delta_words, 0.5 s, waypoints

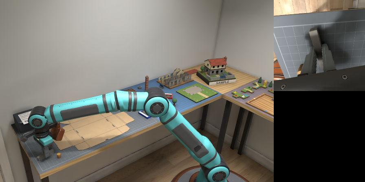R -438 924 1030, 1 100 0, -72 0 70, 13. Base. Camera 942, 1 47 88, 100 -3 0

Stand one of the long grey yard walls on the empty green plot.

R right 14 up 26 away 10 tipaway 0 close 5 B500500500
